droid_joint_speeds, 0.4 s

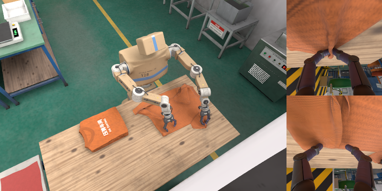R joints 96 -3 -100 53 -66 -9 49, 575 -58 826, 40 9 -91, -13 99 4, 61, tips 0 -39 146, 0 38 146. L joints 92 10 -101 34 -53 -4 22, 676 237 816, 52 -3 -85, 6 100 0, 1, tips 0 1 144, 0 -16 145. Torso joints 402. Base. Camera 966 -543 2178, -49 26 -83, 46 89 1

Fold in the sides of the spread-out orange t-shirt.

[-0.02, 0.00, -0.01, -0.01, 0.02, -0.01, -0.01, 0.51, 0.000, 0.000, 0.000, 0.000, 0.000, 0.000, 0.00, 0.00, 0.00, 0.00, 0.00, 0.00, 0.00, 1.00, 0.000, 0.000, 0.000, 0.000, 0.000, 0.000, 0.000, 0.000, 0.000, 0.000]
